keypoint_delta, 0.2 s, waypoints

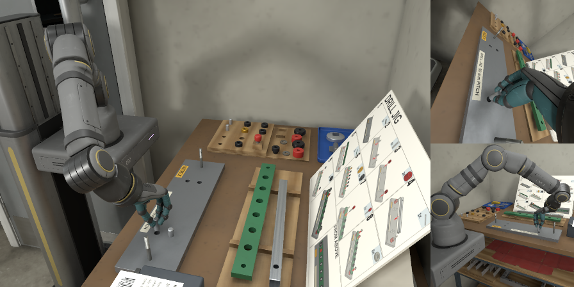R -144 480 554, 2 100 2, 73 -3 68, 4, tips 12 31 105, 20 50 106, 5 46 105. Base. Camera 534, -2 48 88, 100 4 0

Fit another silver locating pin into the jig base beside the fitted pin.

R499510499505500505499500499t501505499i499495499m501498500 B500500500
